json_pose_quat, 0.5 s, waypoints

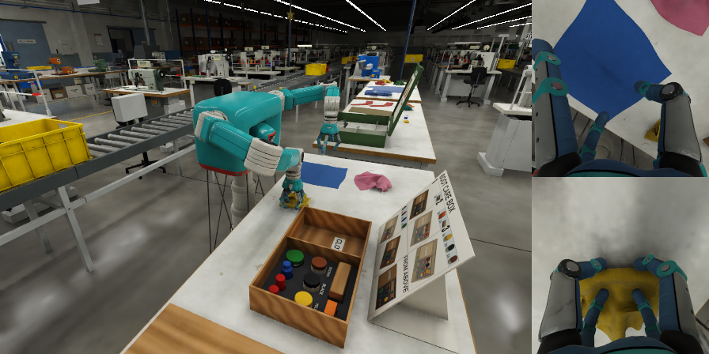R 322 -131 17, 1 1 -100, -83 56 0, 50, tips 0 -32 123, 31 0 123, 0 31 123, -32 0 123. L 363 224 159, 1 0 -100, 100 3 1, 50, tips 0 32 123, 92 0 112, 0 -31 123, -95 0 110. Base. Camera 676 -1057 616, -41 80 -43, 89 46 -1
{"right": {"position": [0.322, -0.131, 0.017], "rotation": [0.005, -0.470, 0.883, 0.001], "gripper": 0.050, "thumb": [0.000, -0.032, 0.123], "index": [0.031, 0.000, 0.123], "middle": [0.000, 0.031, 0.123], "ring": [-0.032, 0.000, 0.123]}, "left": {"position": [0.363, 0.224, 0.159], "rotation": [0.002, 0.697, 0.717, 0.004], "gripper": 0.050, "thumb": [0.000, 0.032, 0.123], "index": [0.092, 0.000, 0.112], "middle": [0.000, -0.031, 0.123], "ring": [-0.095, 0.000, 0.110]}, "base": [0.000, 0.000, 0.000]}

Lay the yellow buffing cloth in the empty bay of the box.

{"right": {"position": [0.322, -0.131, 0.016], "gripper": 0.040, "thumb": [0.000, -0.027, 0.123], "index": [0.025, 0.000, 0.123], "middle": [0.000, 0.026, 0.123], "ring": [-0.026, 0.000, 0.123]}, "left": {"rotation": [0.001, 0.695, 0.719, 0.006], "thumb": [0.000, 0.031, 0.123], "index": [0.095, 0.000, 0.109], "middle": [0.000, -0.033, 0.123], "ring": [-0.097, 0.000, 0.108]}, "base": [0.000, 0.000, -0.001]}
